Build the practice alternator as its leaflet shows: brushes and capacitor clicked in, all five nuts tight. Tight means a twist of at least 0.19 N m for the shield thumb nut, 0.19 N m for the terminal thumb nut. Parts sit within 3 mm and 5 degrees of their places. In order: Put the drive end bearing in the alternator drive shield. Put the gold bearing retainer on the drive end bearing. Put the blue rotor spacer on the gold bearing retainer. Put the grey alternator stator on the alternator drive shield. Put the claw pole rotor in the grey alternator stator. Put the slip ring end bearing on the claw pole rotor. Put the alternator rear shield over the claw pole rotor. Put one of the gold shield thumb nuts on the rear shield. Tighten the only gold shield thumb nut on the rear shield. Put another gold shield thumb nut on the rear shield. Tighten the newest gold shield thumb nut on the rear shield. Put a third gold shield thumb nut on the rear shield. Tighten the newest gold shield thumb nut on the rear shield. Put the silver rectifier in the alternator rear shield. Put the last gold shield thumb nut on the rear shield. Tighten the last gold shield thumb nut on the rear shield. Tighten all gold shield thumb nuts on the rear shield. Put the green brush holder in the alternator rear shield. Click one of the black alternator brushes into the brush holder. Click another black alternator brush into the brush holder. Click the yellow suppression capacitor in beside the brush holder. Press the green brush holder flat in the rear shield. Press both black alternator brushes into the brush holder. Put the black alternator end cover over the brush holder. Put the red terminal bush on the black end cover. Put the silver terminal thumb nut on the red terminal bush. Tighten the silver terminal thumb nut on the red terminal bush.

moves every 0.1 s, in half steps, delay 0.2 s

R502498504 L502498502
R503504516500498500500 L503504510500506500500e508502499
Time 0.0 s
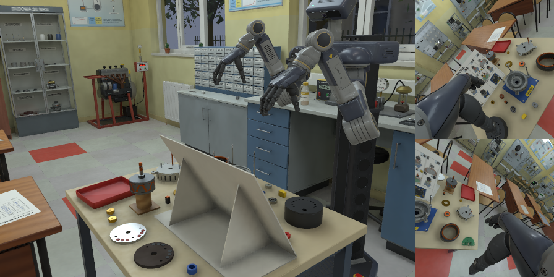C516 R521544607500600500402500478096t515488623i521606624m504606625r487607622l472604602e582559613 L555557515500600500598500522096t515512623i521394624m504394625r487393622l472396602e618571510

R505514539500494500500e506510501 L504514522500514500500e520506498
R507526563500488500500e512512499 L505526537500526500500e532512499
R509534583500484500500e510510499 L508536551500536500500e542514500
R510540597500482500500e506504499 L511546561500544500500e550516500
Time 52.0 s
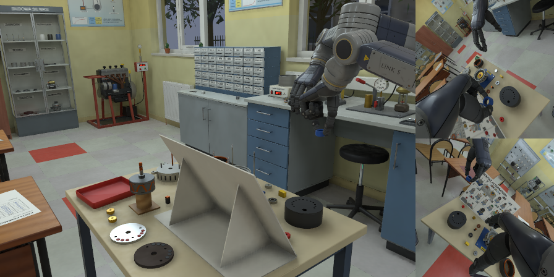C516 R582557528500600500427500432096t515488623i521606624m504606625r487607622l472604602e594494476 L571559465500600500534500406011t517471624i516436625m507455563r490457556l478458551e609531373

B483439514
B484442513
B485446512
B486451511
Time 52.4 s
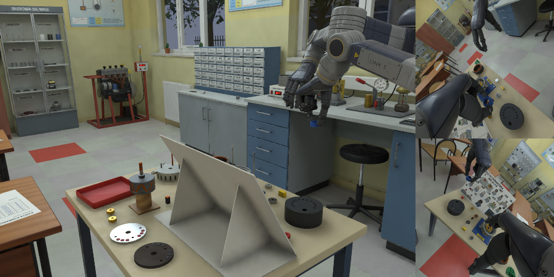C516 R582557555500600500430500428096t515488623i521606624m504606625r487607622l472604602e597494506 L574559492500600500538500408011t517471624i516436625m507455563r490457556l478458551e618531405

B488457510
B490464509
B491471507
B493478505
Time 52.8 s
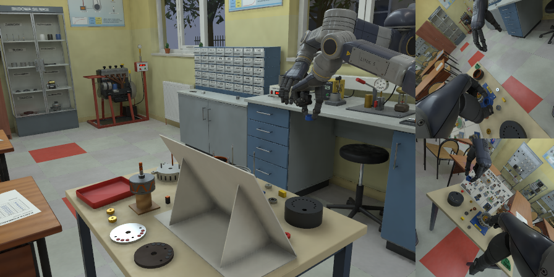C516 R582558573500600500433500426096t515488623i521606624m504606625r487607622l472604602e598494523 L576559509500600500541500409011t517471624i516436625m507455563r490457556l478458551e622531422

B496486503
B499494502
B502495503
B507490507
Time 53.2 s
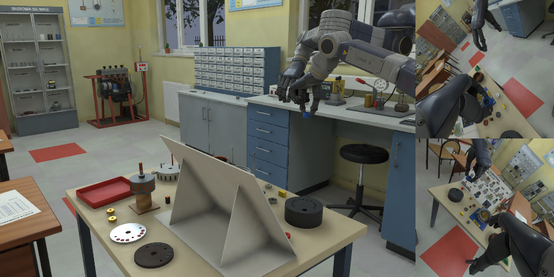C516 R582557580500600500434500425096t515488623i521606624m504606625r487607622l472604602e599494528 L577559516500600500543500410011t517471624i516436625m507455563r490457556l478458551e623532428

B513481513
B519473518
B524466523
B528460527
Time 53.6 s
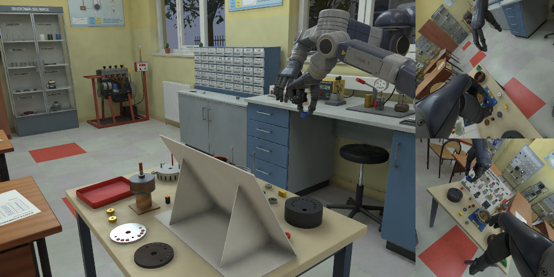C516 R576557579499600500436500423096t515488623i521606624m504606625r487607622l472604602e591494531 L572558516500600501545501411011t517471624i516436625m507455563r490457556l478458551e620531432

B532455531
B536451534
B538448537
B539445538
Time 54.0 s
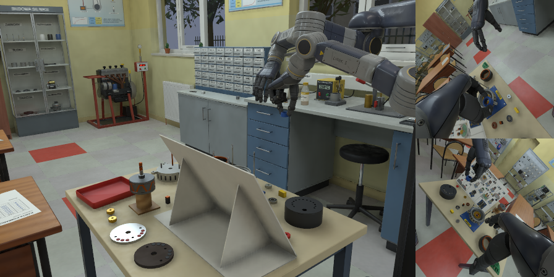C516 R553557585500600500443500418096t515488623i521606624m504606625r487607622l472604602e572495537 L555559521500600500553500415011t517471624i516436625m507455563r490457556l478458551e610531440

B540445538
B540445538
B538447537
B536450535
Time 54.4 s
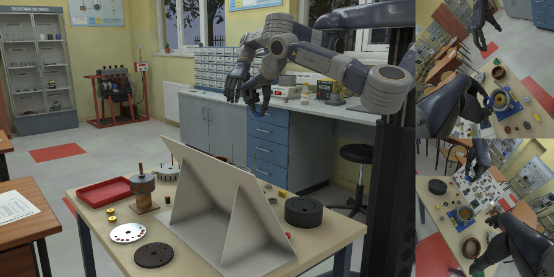C516 R527557586500600500451500413096t515488623i521606624m504606625r487607622l472604602e554494540 L535559523500600500561500421011t517471624i516436625m507455563r490457556l478458551e600531447

B533454532
B530458529
B525464524
B520471519
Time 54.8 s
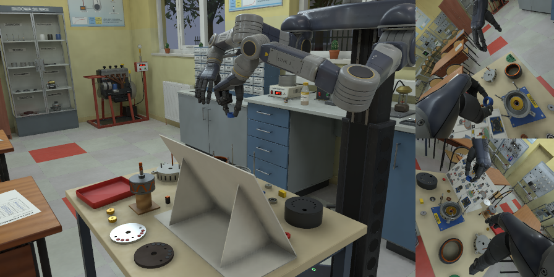C516 R496558585500600500462500407096t515488623i521606624m504606625r487607622l472604602e527494542 L512559523500600500570500428011t517471624i516436625m507455563r490457556l478458551e584531456

B514479515
B509487510
Lt500490498
hold
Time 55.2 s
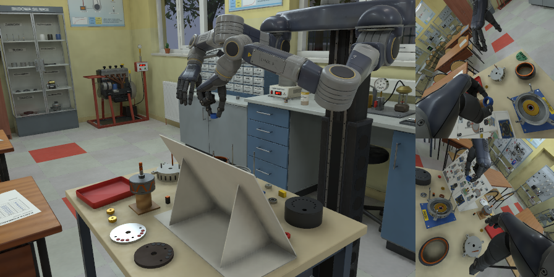C516 R482558583500600500467500406096t515488623i521606624m504606625r487607622l472604602e517494542 L501559523500600500574500432011t517471624i516436625m507455563r490457556l478458551e578531459

hold
hold
hold
hold
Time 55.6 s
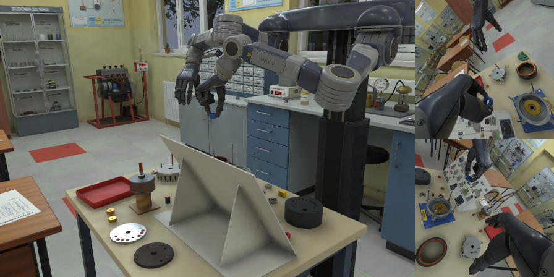C516 R482557583500600500468500405096t515488623i521606624m504606625r487607622l472604602e517494542 L502559522500600500574500433010t516471624i516436625m507455563r490457556l478458551e578531459

hold
hold
hold
hold
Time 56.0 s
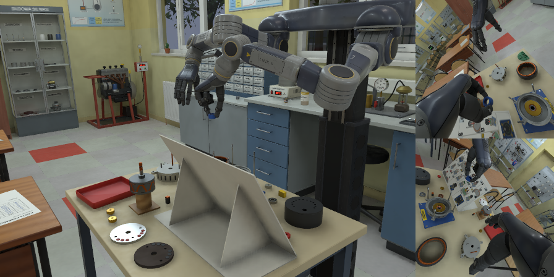C516 R481558583500600500467500405096t515488623i521606624m504606625r487607622l472604602e516494543 L501559522500600500574500433010t516470624i516435625m507455563r490457556l478458551e578531459

L515520509
L528542519500502500500
L540564526
L550578530500502500500
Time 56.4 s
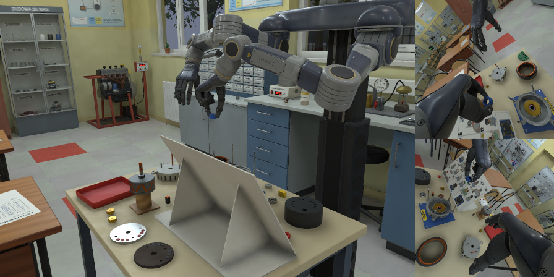C516 R482557583500600500467500405096t515488623i521606624m504606625r487607622l472604602e517494542 L502560523500600500574500433010t516470624i516435625m507455563r490457556l478458551e578533459

L553586533500504500500e534552501
L550590530e536550503
L540596526e535552509
L530600521500502500500e535552515
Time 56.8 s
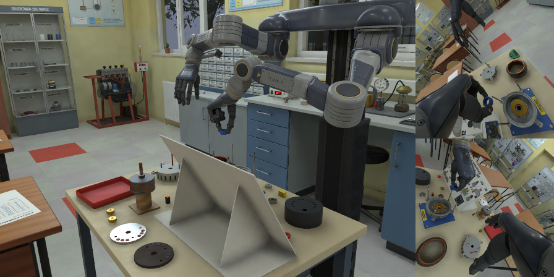C516 R482557583500600500467500405096t515488623i521606624m504606625r487607622l472604602e517495543 L513579530500600500572500431010t516470624i516435625m507455563r490457556l478458551e587546459

L521600514e533548517
L515596509e529542517
L510576505
L504552500
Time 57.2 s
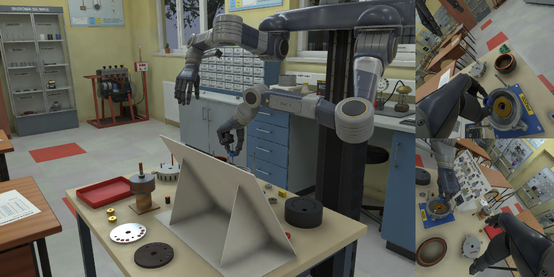C516 R482557583500600500467500405096t515488623i521606624m504606625r487607622l472604602e517494542 L518598534500600500572500430010t516470624i516435625m507455563r490457556l478458551e592554462

L502526498500500502500
hold
hold
hold
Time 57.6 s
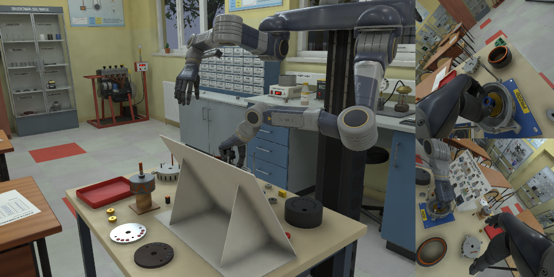C516 R482557583500600500467500405096t515488623i521606624m504606625r487607622l472604602e517494542 L519611534500600500572500430010t516470624i516435625m507455563r490457556l478458551e596560464

hold
hold
L502498502
hold
hold
L502498500
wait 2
L502500500
L502506498
L502510498498500498500
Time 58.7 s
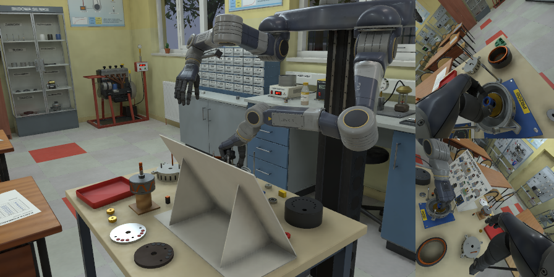C516 R482557583500600500467500405096t515488623i521606624m504606625r487607622l472604602e517494542 L519611534500600500572500430010t516470624i516435625m507455563r490457556l478458551e596560464

L502508500
L502506502
L502508500
L504508500
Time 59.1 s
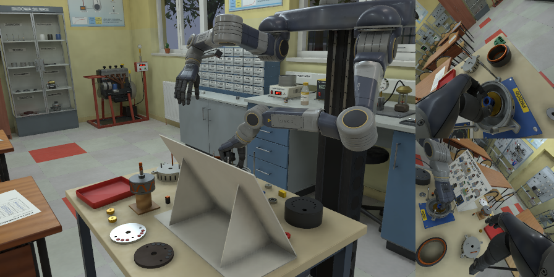C516 R482557583500600500467500405096t515488623i521606624m504606625r487607622l472604602e517494542 L519613534501600499572499430010t516470624i516435625m507455563r490457556l478458551e596560465

L502508500
L502506500
hold
hold
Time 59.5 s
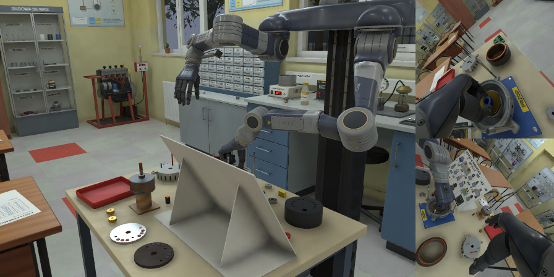C516 R482557583500600500467500405096t515488623i521606624m504606625r487607622l472604602e517494542 L519615534501600499572499430010t516471624i516436625m507455563r490457556l478458551e596561465

hold
Ri501500500r500494501l500499500 Lt502490497i500509498
Ri502500500m501500500r500467498l502482507
Rm502500500r502439474l505451500
Ri502500500m502500500r502446453l507438474
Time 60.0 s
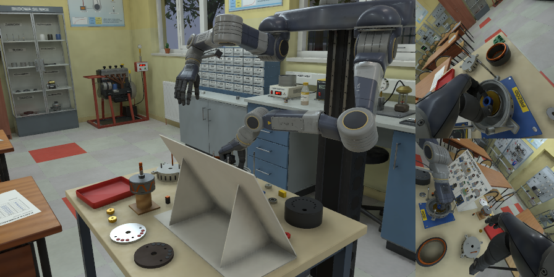C516 R482557583500600500467500405096t515488623i522605624m504606625r487602622l472603603e517494542 L519615534501600500572499430010t516470624i515435625m507455563r490457556l478458551e596561465

Rr504471453l505458454
Rr502494474l503487462
Rr500499492l501500483
Rr500500495l501500494
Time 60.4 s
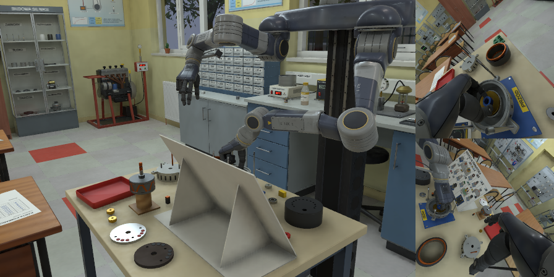C516 R482557583500600500467500405096t515488623i524605624m506606625r490540572l478538566e517494542 L519615534501600500571499430010t517470624i515435625m507455563r490457556l478458551e596561465

R506508499502500498500t500507501i500490501m500492500r500501496l500500496e506496495 Lt500495499i501505499
R513524493506502497500t500512501i500485501m500488500e517492487 L500500500t500499500i500501500
R523542486512506495500t500512501i500487500m500488500e530502479 L500490498t500501500i500499500
R534562481517508491500t500512500i500489500m500488500e543522462 L502466498t500502500i500497500
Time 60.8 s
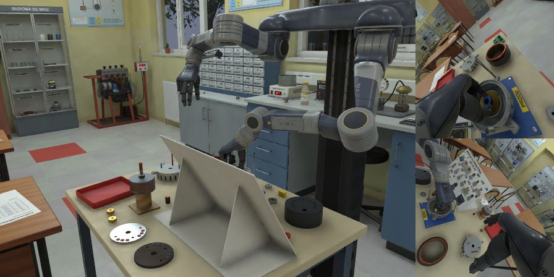C516 R483560582501600502467502406087t515495624i524595626m506599625r490540567l479539560e518494542 L519615534501600499572499430011t517471624i515435625m507455563r490457556l478458551e596561465

R540576477521510490500t500513500i500488500m500488500e554540455 L509440493500498500500t500503500i500496500
R542582476523510490500t500513500i500488500m500488500 L518424475500494500500t500503500m500500501r500500501
R540586475523510492500t500512500i500488500m500488500e570568456 L530426454500490500500t499503500m500501505r500501502l500501501e533476463
R538588479521508494500t500511500i500495500m500488500e567568466 L546444434500486500500m500500506r500502506l501502505e560482459
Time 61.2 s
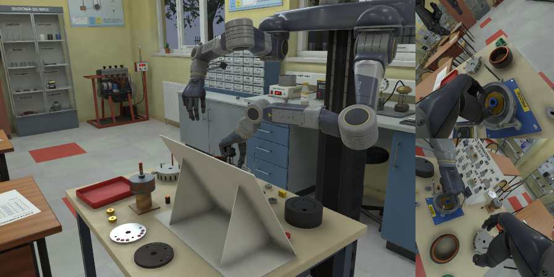C516 R491576578509598517461519410056t515510624i524580625m506584625r490541567l478539559e529501533 L520604531501600499573499432016t517474624i515431625m507455563r490457556l478458551e597557462

R534590483518506496500t500509500i500495500m500495500e554556477 L555464418500482500500t499502500m500500506r500501504l500502504e584492463
R525592486514506495500t500502500i500497500m500495500e539550487 L558474413500480500500t499501500r500501506l501502504e595496470
R517594491510504497500t500502500e522552496 L558478413500480500500r500501505l501502503e598494478
R510592495t500504499i500497499m500496499r500500499e510552501 L556480413500480498500m499500502e598490484
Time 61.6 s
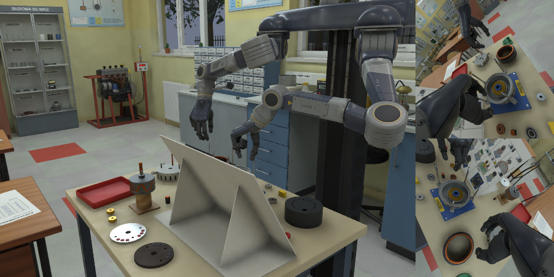C516 R498596574515594530458533416037t515521624i524572625m506573625r490541567l478539559e541514527 L531594514500600500581500442019t516476624i515430626m507455570r490459561l478461555e614555454

R506578499502500500500t500502500i500499500m500499500e501546506 L556482413500480498500l500500502e597486492
R502558500e497534506 L558480411500480498500m500500502r500500501e597484498
R500536502 L558480411500480498500e592482504
R500514502 L558480413500482500500l500499501e587480512
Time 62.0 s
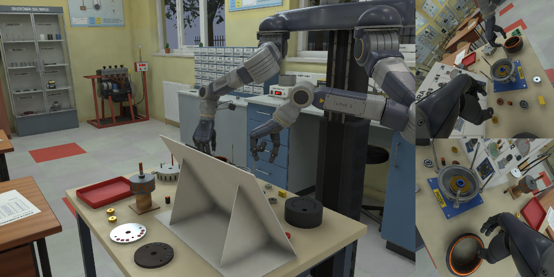C516 R499613574517593532457536417033t515523624i524570625m506571625r490541566l478539559e542524528 L543590495500600500589500455019t516476624i515430626m506455572r490460565l479462558e636553452

R502502502 L558480413498482500500m500501501
L556480413498480500500
L556478413500480498500m500501501
L556478415500480498500m500500501
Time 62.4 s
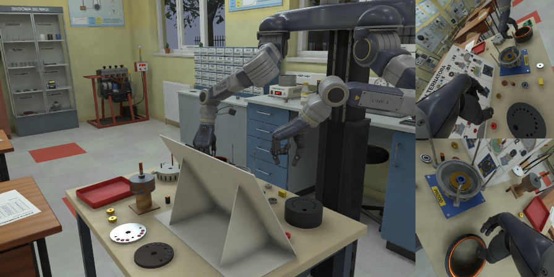C516 R499615573516593532457536417033t515523624i524571625m506571625r490541566l478539559e541525528 L554586477499600500594501466018t516476624i515430626m507456573r490460566l479461559e651550455

L551482422500482500500e548482522
L542488435500484500500e537484517
L530500452500488500500
L518520475
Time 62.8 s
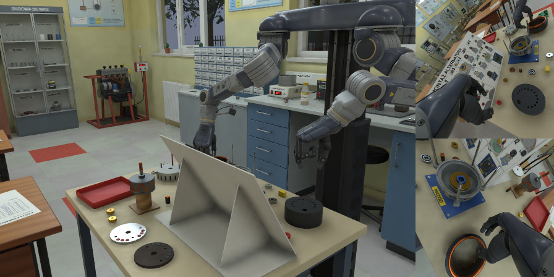C516 R499615573516593532457536417033t515523624i524571625m506571625r490541566l478539559e541525528 L566582458499600501598501482018t516476624i515430626m507456574r490460566l479461559e667545461

L507526493498498498500
L502514500
hold
hold
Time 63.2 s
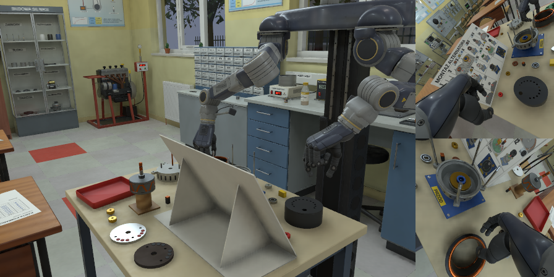C516 R499615573516593532457536417033t515523624i524571625m506571625r490541566l478539559e541525528 L569586454500600500599500484018t516476624i515430626m507456574r490460566l479461559e668547464

hold
hold
L500498504
hold
hold
L500498504
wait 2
R500520504
R500540504500502500500
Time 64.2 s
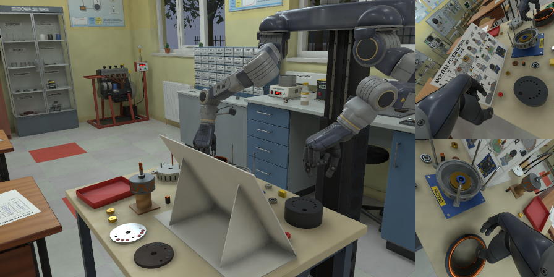C516 R499615573516593532457536417033t515523624i524571625m506571625r490541566l478539559e541525528 L569586454500600500599500484018t515476624i515430626m507456574r490460566l479461559e668547464

R500548504
R500548502
R500538502e491520509
R502526502
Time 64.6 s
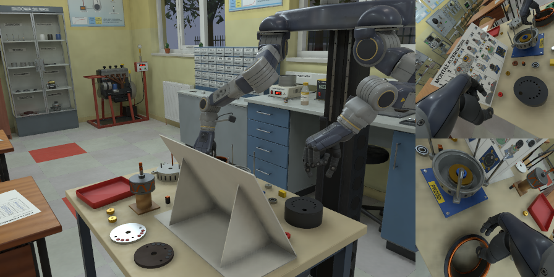C516 R499624574517593532457536417033t515523624i524570625m506571625r490541566l478539559e541532530 L568586454500600500599500484018t516476624i515430626m507456574r490460566l479461559e668547464

R500512502
hold
hold
Rt500504500i500496500m500496500
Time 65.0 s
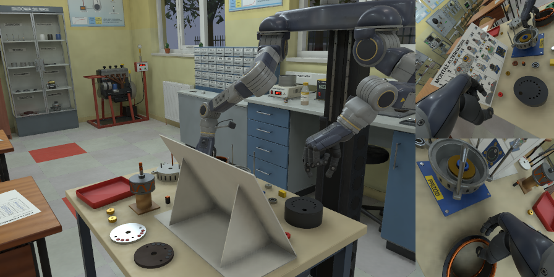C516 R499628574517593532457536417033t515523624i524570625m506571625r490541566l478539559e540533531 L569585454500600500599500484018t515476624i515430626m507456574r490460566l479461559e668547464

Rt500505500i500495500m500495500
Rt500505500i500495500m500495500
Rt500505500i500495500m500495500
Rt500504500i500495500m500495500
Rt500504500i500494500m500495500
Rt500504500i500494500m500495500
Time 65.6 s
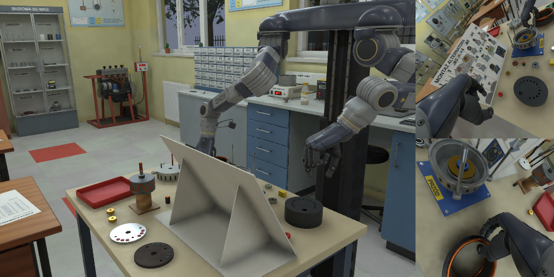C516 R499628574517593532457536417021t515529624i524565626m506565625r490541566l478539559e540533531 L569586454500600500599500484018t515476624i515430626m507456574r490460566l479461559e668547464

Rt500504500i500498500m500495500
Rt500502500i499500500m500500499
Rt501513496i498492497m500494497r500500499l501500499
Rt503526489i497485494m499487493r500500497l501500497
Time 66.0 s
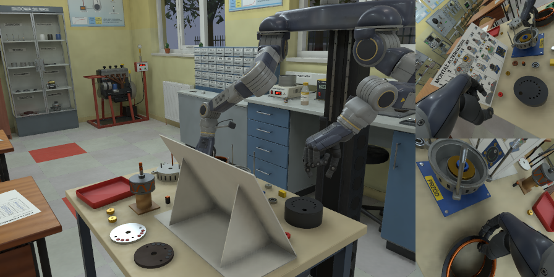C516 R499628573516593532457536417013t515532625i524560626m506560626r490541566l478539559e540533531 L569586454500600500599500484018t516476624i515430626m507456574r490460566l479461559e668547464

Rt504534483i497480492m499482491
Rr500500497l501500497
R502496502r500500497
R502492502l500500498
R502486502r499500497l500500498
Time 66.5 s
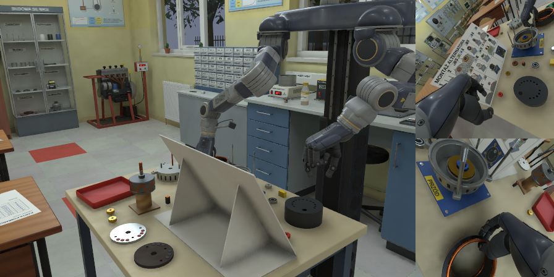C516 R499628574516594531456535417009t516535624i525558625m506559625r491540563l479539556e540533531 L569585454500600500599500484018t516476624i515430626m507456574r490460566l479461559e668547464

R500476502
R500462502r500501497l500501498
R500450502502500498500
R500430500e503458490
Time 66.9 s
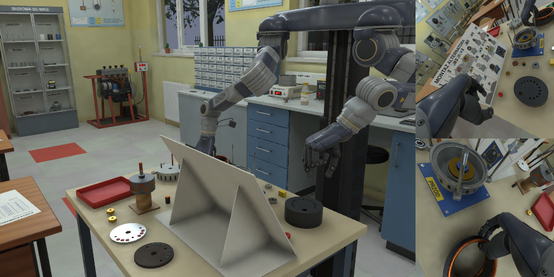C516 R499626574516594531456535417009t515535624i526558626m506560625r490540559l479539554e540533531 L568586454500600500599500484018t516476624i515430626m507456574r490460566l479461559e668547464

R502418500m499482490r499501498l500501499e505448488
R502412500e511444487
R502412498e515442487
R503410488502502498500e523440488
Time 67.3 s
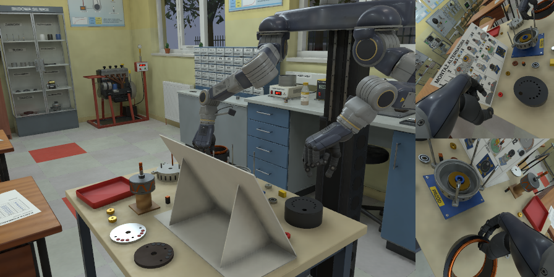C516 R499613573516594530457534417009t516535624i526558626m508560625r490541557l479540552e541525528 L568585454500600500599500484018t515476624i515430626m507456574r490460566l479461559e668547464

R506414478502504498500e537446487
R509422465504506498500t506532484m494480490r500501499l500501499e555442487
R514430451504510498500e567440490
R515444439502512498500e575448492 L502500502
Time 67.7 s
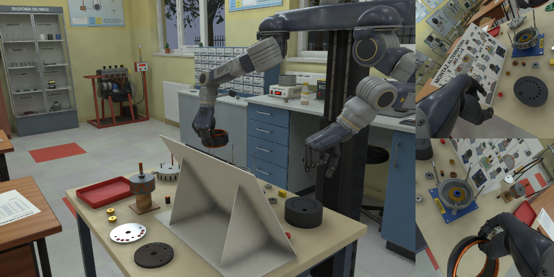C516 R499593570517594530455534418008t515535624i526557625m511560625r490542556l478541551e548509525 L568585454500600500599500484018t516476624i515430626m507456574r490460566l479461559e668547464

R518456431502512498500e581462497
R519466425502512498500e582474501
R517472423502514498500t507533484e578484505
R517476423504514498500e576506507
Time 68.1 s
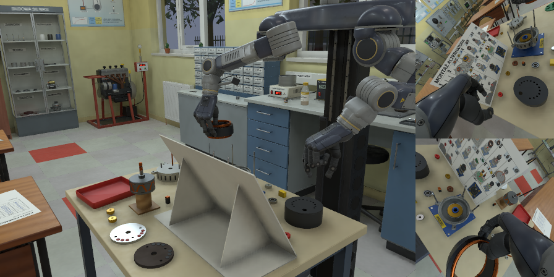C516 R502584558519594528449534421008t515535624i526557625m511560625r490543555l478542551e561502524 L568586454500600500599500484018t516476624i515430626m507456574r490460566l479461559e668547464

R519478423504514498500e570518508
R519488425504514498500e557514509
R516502431502514498500e541510508
R513522443502510498500m494479489e526514504
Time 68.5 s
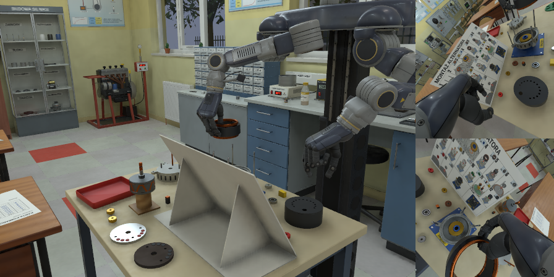C516 R506579540522594527441535427009t516535624i526557625m511560625r490543555l478542551e577502525 L568586454500600500599500484018t516476624i515430626m507456574r490460566l479461559e668547464

R512540457502508498500e514520501
R508558473502506498500e502532498
R505568486e492542495
R502568496e486540497
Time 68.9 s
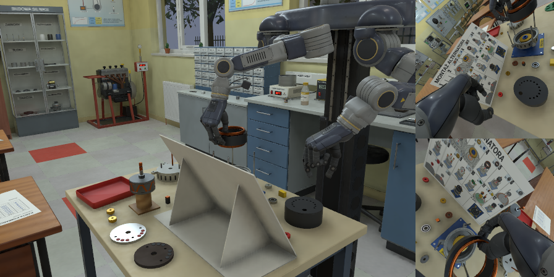C516 R509585527524594526435535433009t517535624i526557625m510560625r490543555l478542551e584506527 L568586454500600500599500484018t516476624i515430626m507456574r490460566l479461559e668547464

R500558502t507533484e486536497
R500542504e486530499
R502528504e488520499
R502510502e490508499
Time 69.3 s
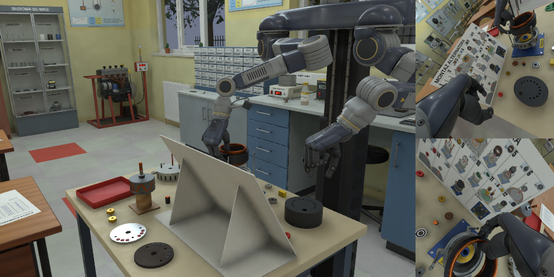C516 R510600525524594525434535433009t517535624i526557625m510560625r490543555l478542551e583515526 L568586454500600500599500484018t516476624i515430626m507456574r490460566l479461559e668547464

R502500504e496498498
hold
hold
R500492502502500496500
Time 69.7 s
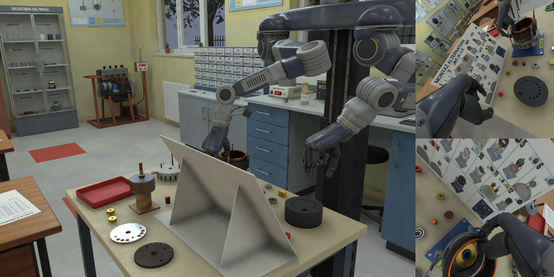C516 R510605525524594525434535433009t518535624i526557625m510559625r490543555l478542551e583518526 L568586454500600500599500484018t516476624i515430626m507456574r490460566l479461559e668547464

hold
R502496502
R504500500
R506502501500500498500
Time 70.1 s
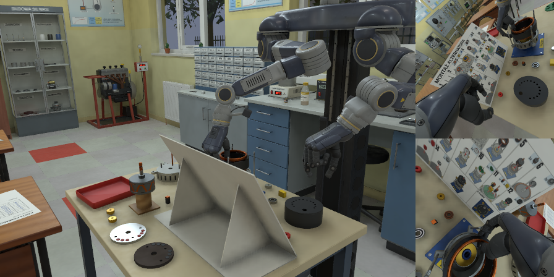C516 R510605525525593525435536433009t518535624i526557625m510560625r490543555l478542551e582518526 L568586454500600500599500484018t516476624i515430626m507456574r490460566l479461559e668547464

R504504502
R502504504t506533483i495484493m495479488
R500504502
R500504502
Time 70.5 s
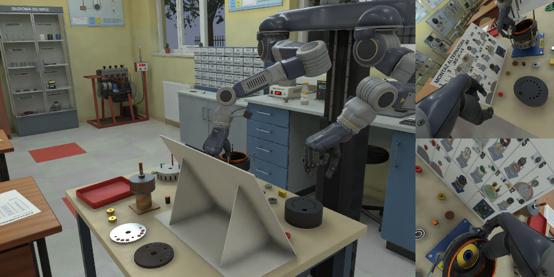C516 R510607524525594525434535433009t518535624i526557625m510559625r490543555l478542551e582519526 L568586454500600500599500484018t516476624i515430626m507456574r490460566l479461559e668547464

R502504502m500483492
R502502502i495482492m501486493
R502504502
R502504502t502533483m497483490
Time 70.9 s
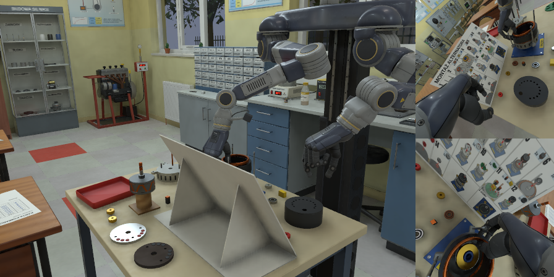C516 R510609525524594525434535433008t520535624i526558626m506557624r490543555l478542551e582520527 L568586454500600500599500484018t516476624i515430626m507456574r490460566l479461559e668547464

hold
hold
Rt503534483i495485493m498484491
hold
